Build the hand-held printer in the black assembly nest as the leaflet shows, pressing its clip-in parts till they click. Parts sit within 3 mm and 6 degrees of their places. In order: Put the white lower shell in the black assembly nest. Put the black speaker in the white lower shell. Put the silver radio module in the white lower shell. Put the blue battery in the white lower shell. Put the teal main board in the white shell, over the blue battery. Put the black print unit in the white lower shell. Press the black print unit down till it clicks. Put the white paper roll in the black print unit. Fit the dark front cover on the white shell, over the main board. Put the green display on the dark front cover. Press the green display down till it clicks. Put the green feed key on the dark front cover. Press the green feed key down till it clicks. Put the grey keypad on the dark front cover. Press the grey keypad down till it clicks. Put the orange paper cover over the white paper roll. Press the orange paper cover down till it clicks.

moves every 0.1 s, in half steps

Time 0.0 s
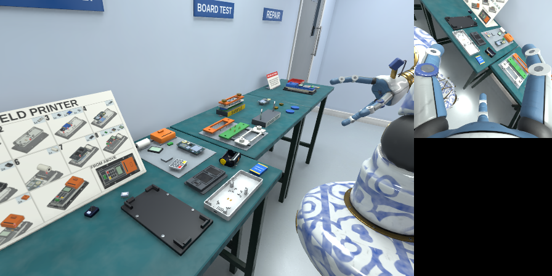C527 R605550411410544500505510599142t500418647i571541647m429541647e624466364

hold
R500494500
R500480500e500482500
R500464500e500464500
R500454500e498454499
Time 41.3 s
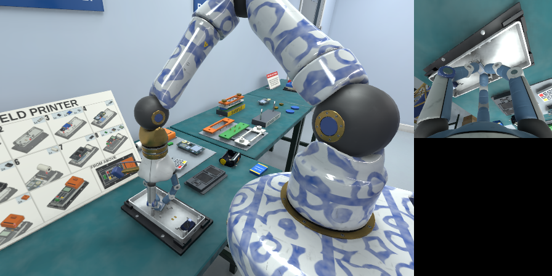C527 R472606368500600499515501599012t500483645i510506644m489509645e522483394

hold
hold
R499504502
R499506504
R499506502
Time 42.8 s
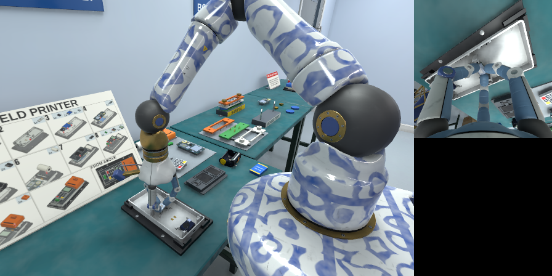C527 R472608368500600499515501599012t500484644i510506644m489510645e521485395

R499502502
R500498500
R500496500
R500494500
Ri501501501m500497500
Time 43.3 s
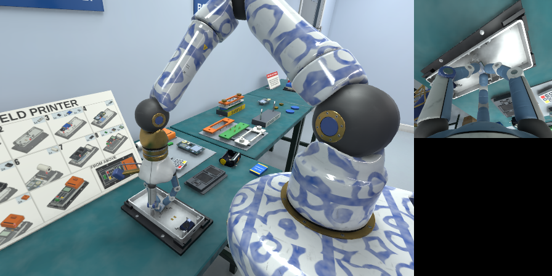C527 R472607368500600499515501599011t500485644i510506644m489507644e521484395

Rt500500501
Ri502501501m499500500
hold
hold
R501500502495500497500
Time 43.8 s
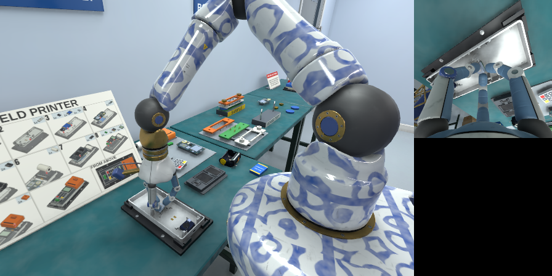C527 R472607368501600498515501599012t500485645i512507645m488507644e521484394

R503500503489498493500
R503500503491498495500t500501500i499500500m501499500
R502500501496498499500t500498501i503502502m496502502
Rt500498501m497502502
Rt500502499i498499499m502499499
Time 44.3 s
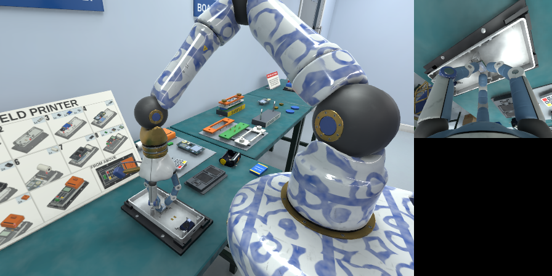C527 R473607369503600494514506599017t500483646i514508646m486508646e523487398

Rt500502501i499499501m502499501
Rt500502499i497499499m502499499
R500496500t500499501i501501501m498501501
R500490500t500501500i499500500m499500500
R500472500t500498501i502501501m498501501
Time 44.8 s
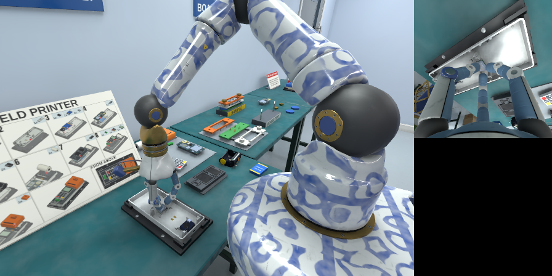C527 R473606369503600493514506599013t500486646i512507646m487507646e524486397

R500456500t500494500i506503500m495503501
R501446498t500490500i509505500m492505501
R501446498t500491500i508504500m492505500
R501460498m495503500
R500478500
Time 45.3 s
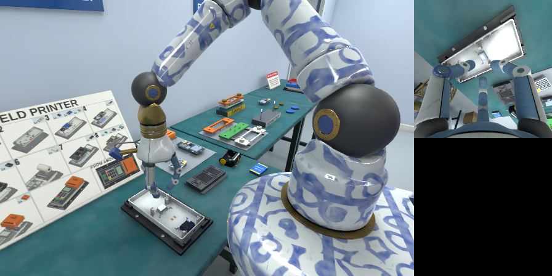C527 R473593369503600494514506599034t500475647i521512646m478513646e530479395

R499492502i501501500
hold
R500498500
hold
hold
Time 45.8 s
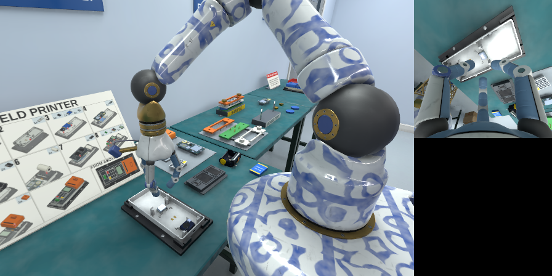C527 R473593369503600494514506599035t500474647i522513646m478513647e531478395

R500496500
R501492498501500502500
R505496497508498508500
R510504492516498517500
R514512487528498528500
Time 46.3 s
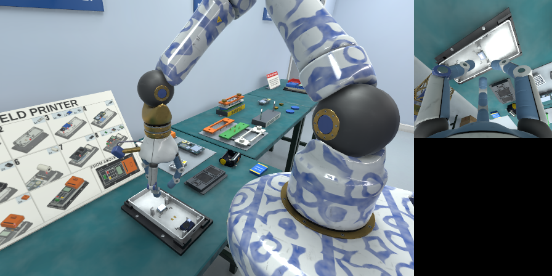C527 R474593368494600502513498599035t500474647i522513646m478513647e531474391

R517514482532496534500t500503500i498499500m502499500
R515510481526494528500t500503499i497498499m503498499e473450414
R510504486514496518500t500506498i493496497m507496497e484476452
Rt500501500i500499500m501500500
Rt500503499i497498499m503498499
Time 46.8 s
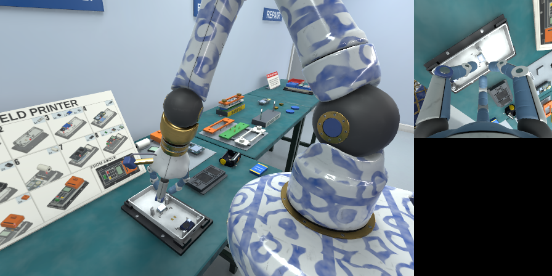C527 R476594365476596517511485598025t500479645i518510645m483510645e526463375

Rt500498501i502501502m498501502
R500500500
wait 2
R497508503497502495500
R492516508491502487500
R479530515482504476500
